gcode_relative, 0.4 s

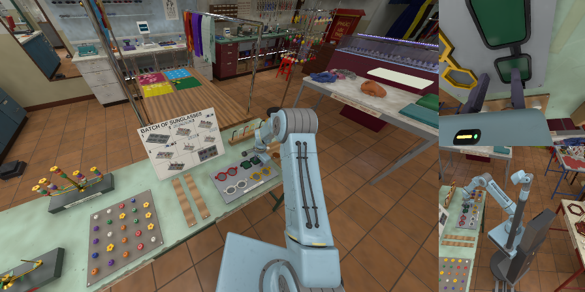R 614 131 19, 1 0 -100, 70 71 1, 40. Base. Head 15 46. Camera 15 205 713, 67 18 -72, 26 -97 0

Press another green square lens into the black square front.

G91 G1 X7.5 Y-8.4 Z29.2 A0.2 B-0.3 C0.0 S40.2
